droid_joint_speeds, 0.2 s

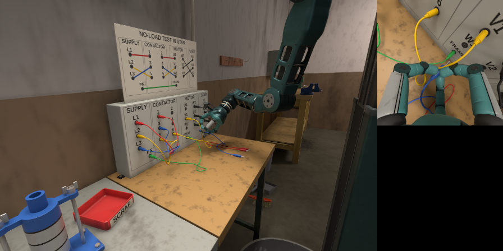R joints 35 8 87 57 -107 29, 488 -71 107, 65 26 -72, 37 -93 -1, 7, tips 0 -13 137, 7 4 134, -13 7 137. Torso joints 743. Base. Camera 47 667 381, 56 -79 -27, -82 -57 -4

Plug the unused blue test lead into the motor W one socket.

[-0.15, 0.26, -0.35, -0.01, 0.18, 0.00, 1.00, 0.000, 0.000, 0.000, -0.007, -0.006, -0.004, 0.005, 0.005, 0.005, 0.000, 0.000, 0.000, 0.00]
